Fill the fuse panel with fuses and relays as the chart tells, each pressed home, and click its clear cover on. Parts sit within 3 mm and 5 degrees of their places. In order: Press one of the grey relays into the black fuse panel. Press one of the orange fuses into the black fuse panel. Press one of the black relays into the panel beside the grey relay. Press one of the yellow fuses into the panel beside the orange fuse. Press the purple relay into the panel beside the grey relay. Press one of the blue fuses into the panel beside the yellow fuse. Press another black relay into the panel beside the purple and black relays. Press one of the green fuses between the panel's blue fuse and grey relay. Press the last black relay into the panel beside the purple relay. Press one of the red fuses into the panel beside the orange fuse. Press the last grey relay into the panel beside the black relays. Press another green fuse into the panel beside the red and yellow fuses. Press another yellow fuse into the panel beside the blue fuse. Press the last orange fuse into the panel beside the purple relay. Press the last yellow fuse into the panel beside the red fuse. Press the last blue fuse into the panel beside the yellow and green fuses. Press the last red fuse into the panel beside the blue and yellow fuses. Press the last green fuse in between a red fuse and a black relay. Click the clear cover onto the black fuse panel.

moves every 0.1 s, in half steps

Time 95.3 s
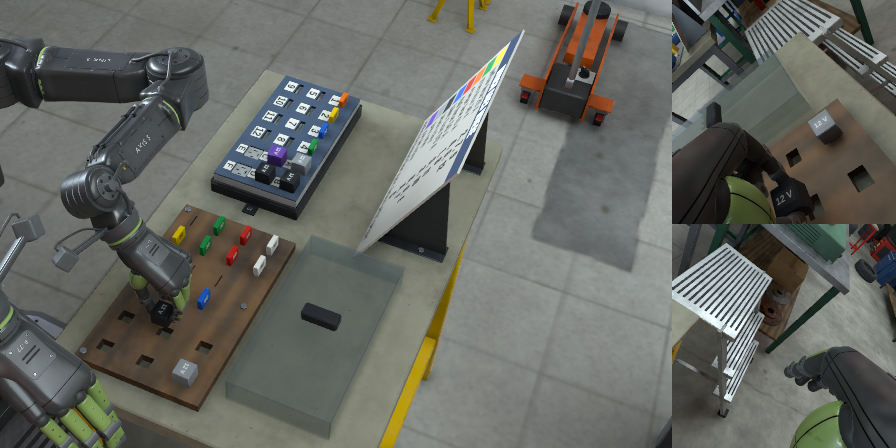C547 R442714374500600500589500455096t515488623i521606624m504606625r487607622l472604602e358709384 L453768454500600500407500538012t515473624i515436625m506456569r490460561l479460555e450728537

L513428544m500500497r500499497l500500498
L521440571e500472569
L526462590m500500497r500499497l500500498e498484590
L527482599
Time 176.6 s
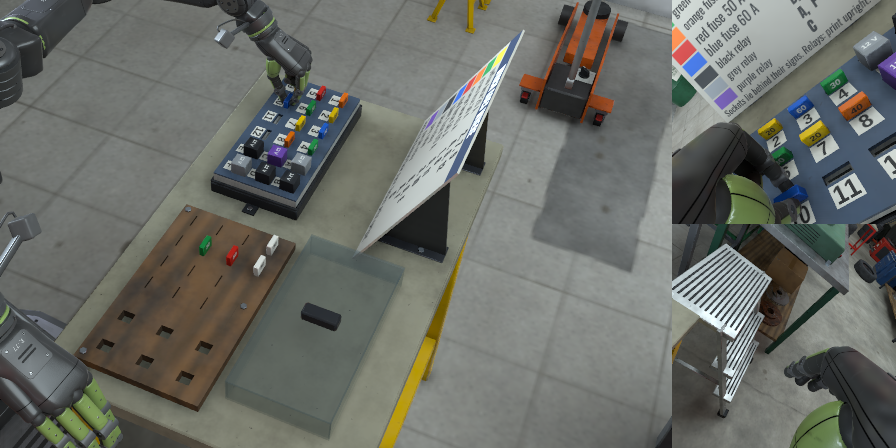C547 R441713374500600500589500455096t515488623i521606624m504606625r487607622l472604602e359709384 L495772584503600499406503535000t515461623i516444625m507455563r490457556l478459551e402735621

L499502502
L499498502
L497500501
hold
hold
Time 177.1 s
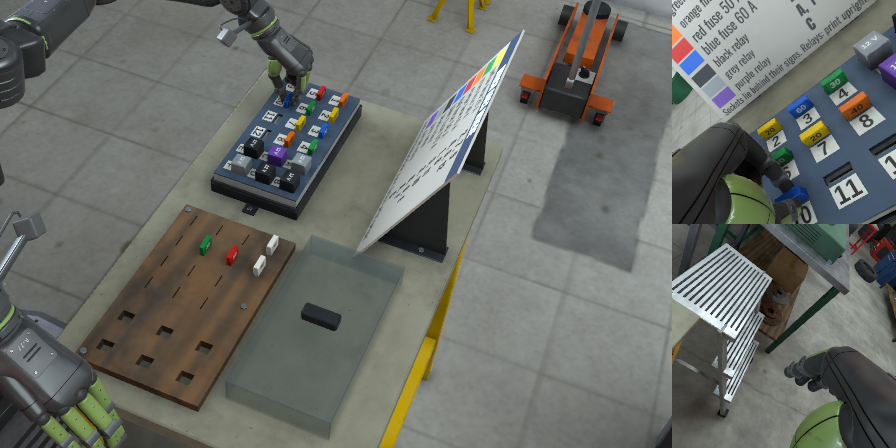C547 R442713374500600500589500455096t515488623i521606624m504606625r487607622l472604602e359709384 L495772584501600500406501535000t516461624i517444625m507455563r490457556l478459551e403735621

L497498501t502482492i503518492
L497494501t500501500i500501500
L497490501t500502500i500498500
L498482499t500504500i500496500
L497466497t500508500i499493499m500500502r500501502l500501501
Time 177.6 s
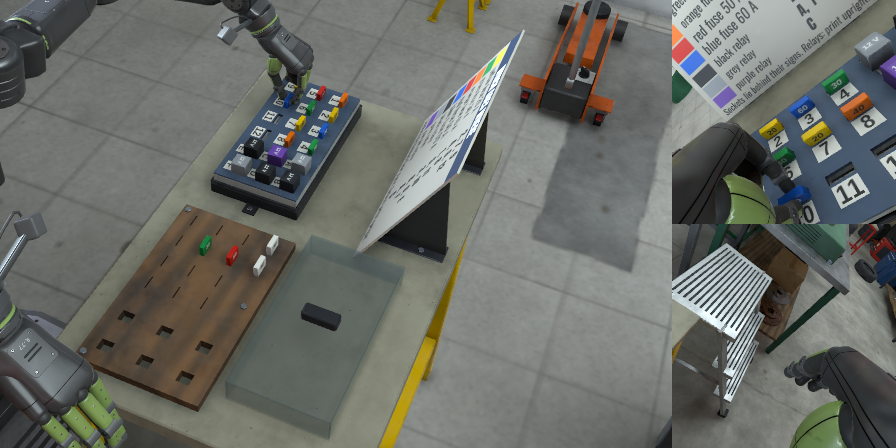C547 R442713374500600500589500455096t515488623i521606624m504606625r487607622l472604602e359709384 L495771584500600500406500535001t516464624i516441625m507455563r490457556l478459551e403735620

L495454485t500509500i499492499m500503504r500500504l500501504
L489458459t500506500i499495500m500500505r500501503l500501503
L485468431m500502505r500502506l501501506
L480482410m500500503r500502505l501501504
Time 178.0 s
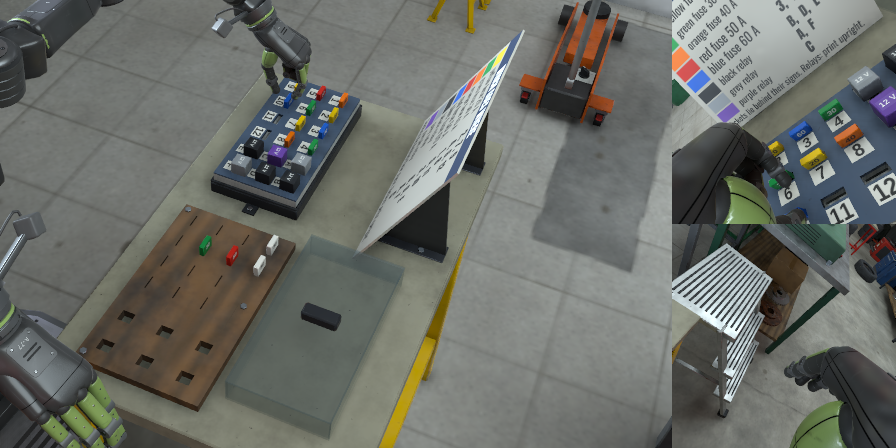C547 R442713374500600500589500455096t515488623i521606624m504606625r487607622l472604602e359709384 L493762576501600500406500535012t515472624i516434625m507456568r490458560l478460555e406735619

L478490399l501501504
L477496396498502499500m500500502r500500502
L477498396r500500502
L476498398499502502500m499500502l500500501e547500469
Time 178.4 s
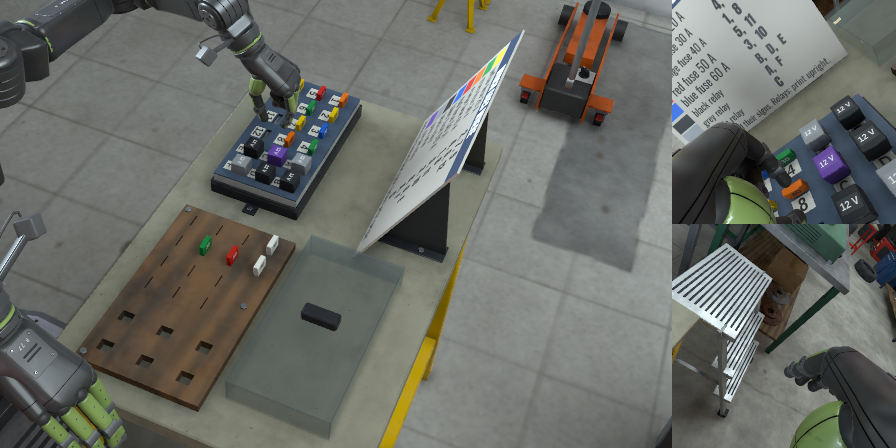C547 R442713374500600500589500455096t515488623i521606624m504606625r487607622l472604602e359709384 L489762554501600500407501536011t515472624i516434625m507457570r490460565l479461559e415736614

Re496496499 L475496395m499500502e554496463
L477496396m500500502e555498455
L475498397500502500500m500500502e557498450
L475498397m500500502
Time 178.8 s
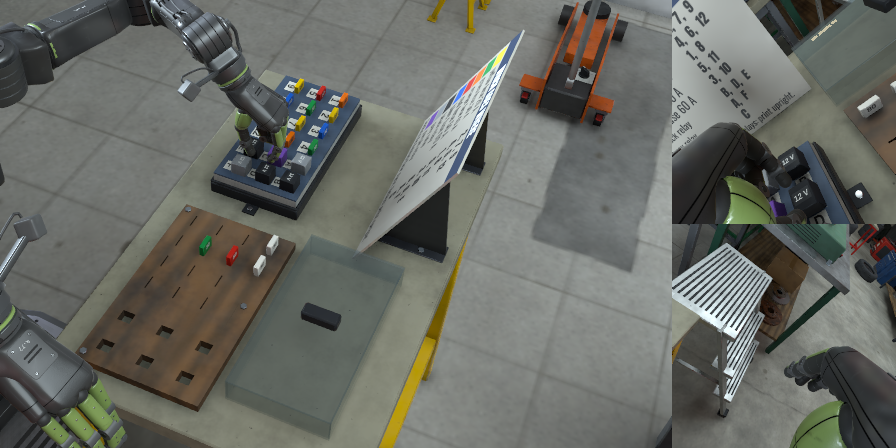C547 R442714374500600500589500455096t515488623i521606624m504606625r487607622l472604602e358709384 L484762531500600500407500537011t515472624i516434625m506457572r490460566l479461560e427736605

L476496398m500499502
L476498398
L476498398498502499500
L476504398e547494420
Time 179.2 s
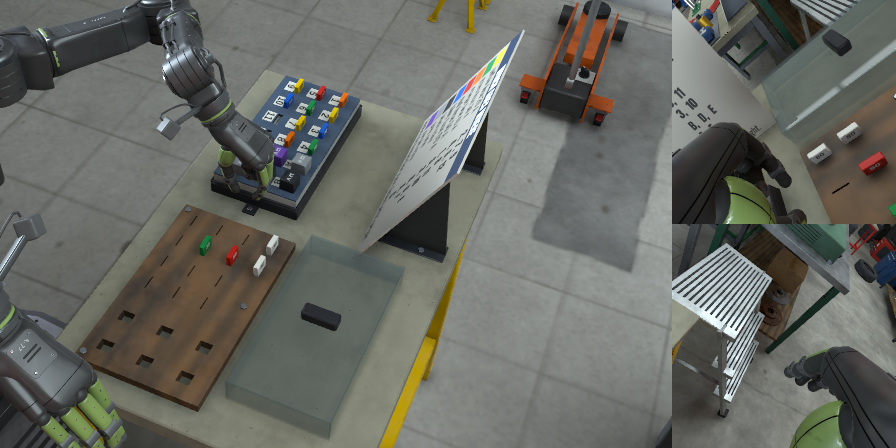C547 R442714374500600500589500455096t515488623i521606624m504606625r487607622l472604602e358708384 L479762508500600500407500538012t515472624i516434625m506457574r490460566l479461560e440735589

L477512402e542492418
L482524426
L488536454500502500500
L493534480
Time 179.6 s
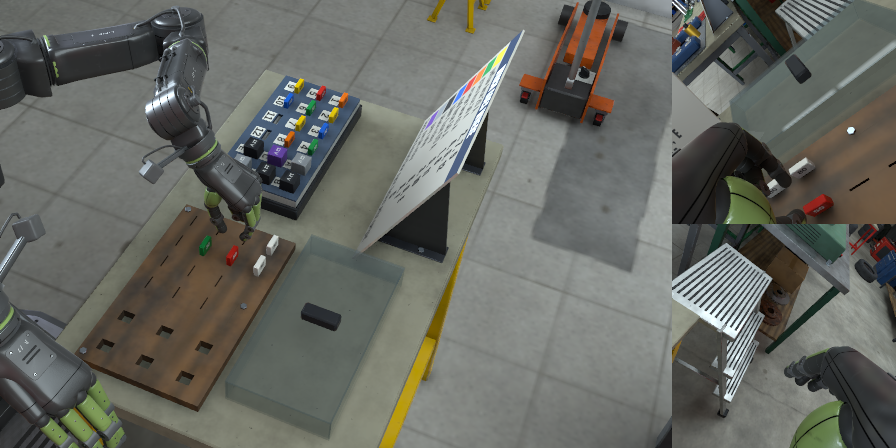C547 R442714374500600500589500455096t515488623i521606624m504606625r487607622l472604602e358709384 L476767491500600500408500538012t516472624i516434625m506457574r490460566l479461560e446736576

L498524495
L497512501
hold
hold
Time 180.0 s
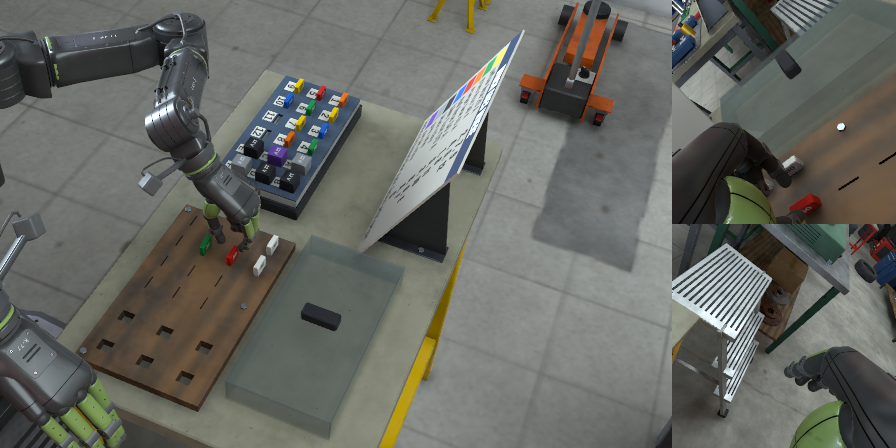C547 R442713374500600500589500455096t515488623i521606624m504606625r487607622l472604602e358709384 L475771490500600500408500539012t516472624i516434625m506457574r490460566l479461560e447737576

hold
hold
L499498502
L501500503
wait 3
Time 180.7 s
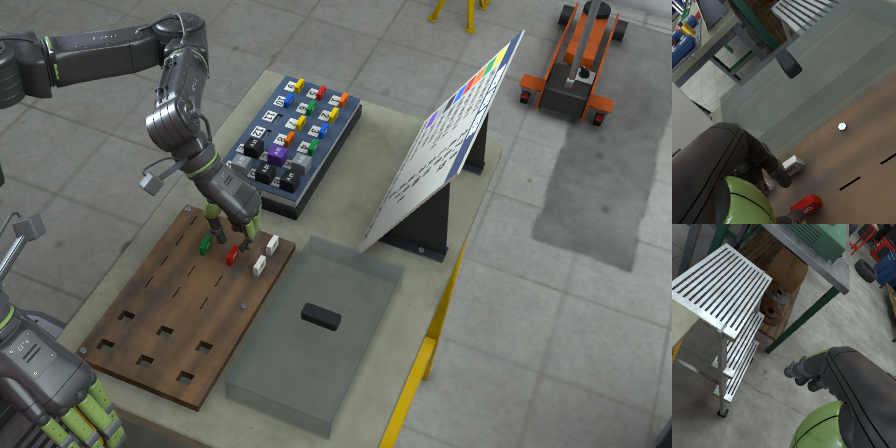C547 R442714374500600500589500455096t515488623i521606624m504606625r487607622l472604602e358709384 L476771490500600500408500539012t516472624i516434625m506457574r490460566l479461560e446737576

L497516503t500497500i500504500
L494532504
L495530502i500504500
L497518501t499497500i500504500
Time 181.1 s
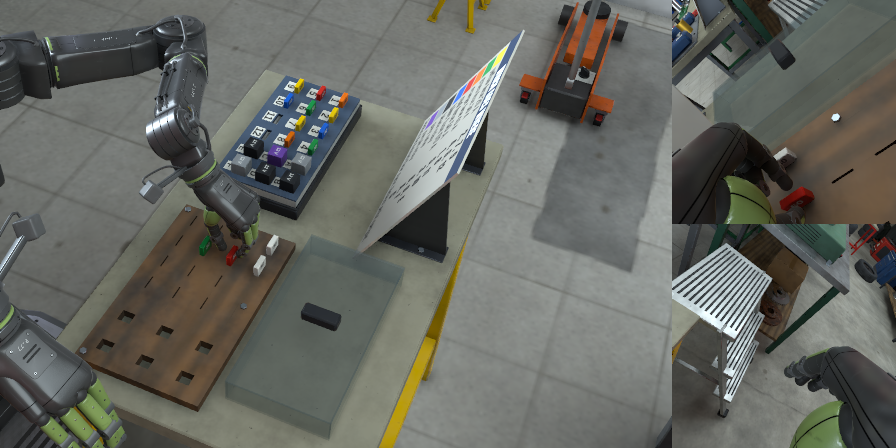C547 R442714374500600500589500455096t515488623i521606624m504606625r487607622l472604602e358709384 L475776491500600500408500539007t516469624i516438625m506456574r490460566l479461560e446740577

Li500504500
Li500504500
Lt500497500i500505500
Li500505500
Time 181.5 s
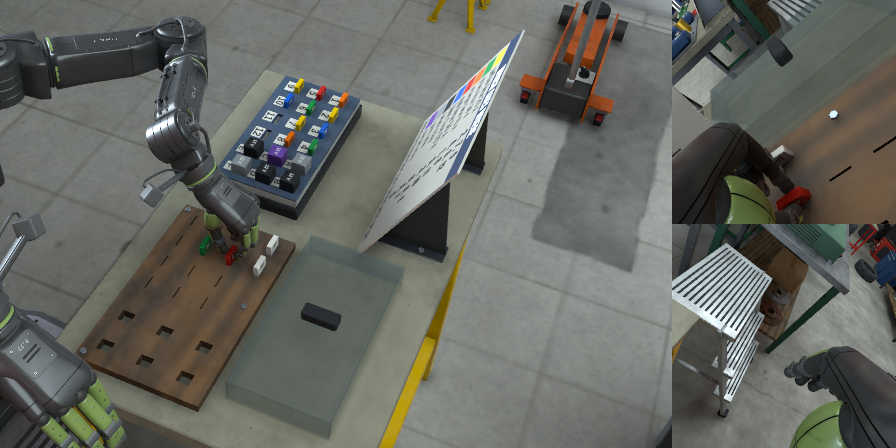C547 R442713374500600500589500455096t515488623i521606624m504606625r487607622l472604602e358709384 L475778491500600500408500539002t515467624i516442625m506456574r490460566l479461560e446740577

Lt500497500i500505500
Lt500501500i500502499
Lt501496499i501505498m500500499r500500499l500500499
L498496499t501491497i502509496m500500497r500500497l501500497
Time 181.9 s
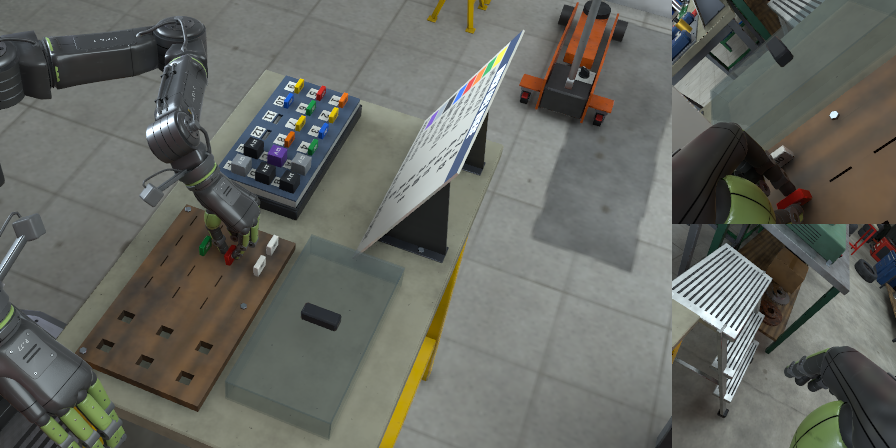C547 R442714374500600500589500455096t515488623i521606624m504606625r487607622l472604602e358709384 L475777491500600500408500539001t515467624i516445625m506456574r490460566l479461560e446740577

L498482499t501489496i502510496
L499462502t501490497m500500497r500500497
L499444508t501490497m500500497r500500497l501500497
L502432516i501510497m500500497
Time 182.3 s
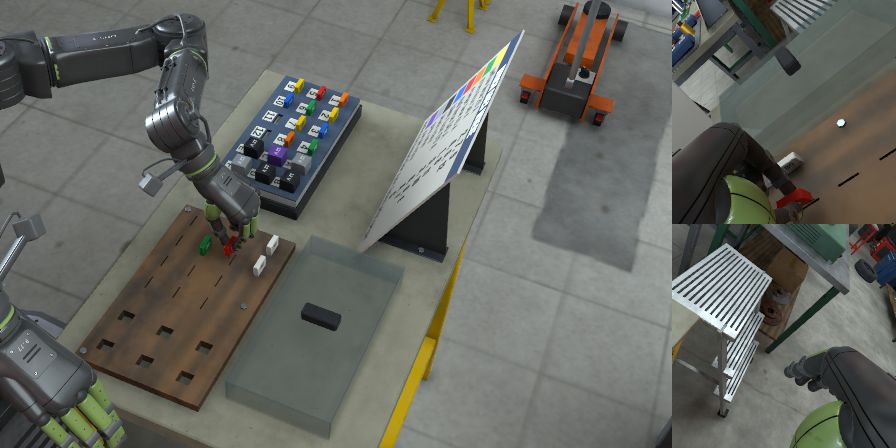C547 R442714374500600500589500455096t515488623i521606624m504606625r487607622l472604602e358709384 L475770491500600500408500539000t515465623i517445625m507456570r491460562l479461556e446738576

L507432542500498500500m500500497r500500497
L512442567m500500497r499500497l500500498e476478553
L515462586e465488570
L518482595500498500500i502511496m500500497r500499498l500499498e457498573
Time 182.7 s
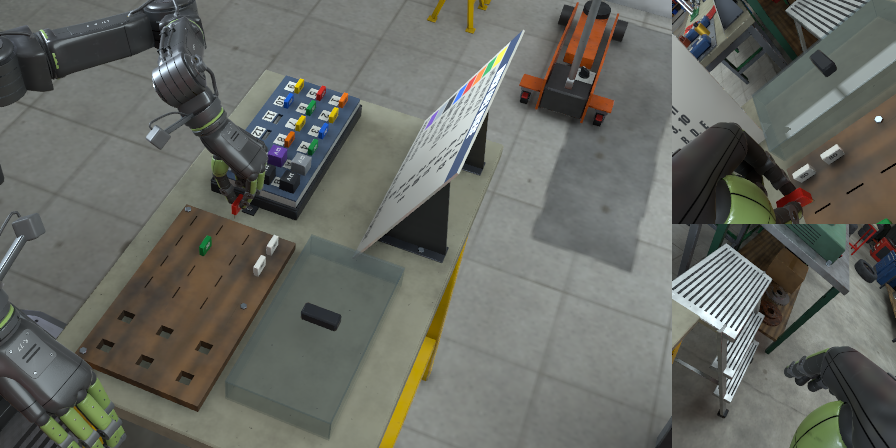C547 R442713374500600500589500455096t515488623i521606624m504606625r487607622l472604602e358708383 L478758504500600499408500538000t515465623i516445626m507456567r490460559l479461553e441733586

L516496599
L516496599
L517496597500498500500m500499498r499499499l500499499
L517498597
